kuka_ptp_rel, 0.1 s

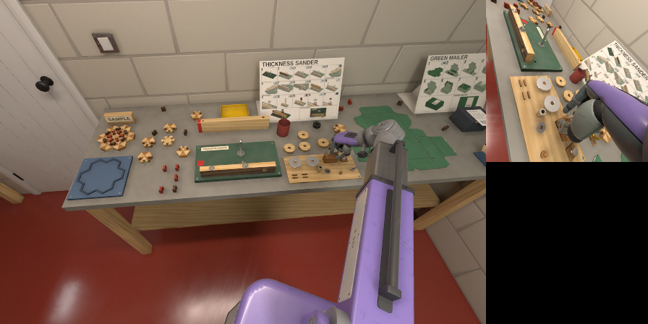R joints 7 87 122 36 -74 -73, 691 35 124, 0 0 -100, 50 87 0, 1, tips 15 33 122, 16 62 122, 6 36 87, -9 31 79, -19 33 70. Torso joints 697. Base. Camera 27 196 829, 57 20 -80, 33 -94 0

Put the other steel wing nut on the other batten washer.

PTP_REL {A1 1.72, A2 -0.68, A3 13.6, A4 0.48, A5 -0.44, A6 -1.62}
GRIP(0.8)
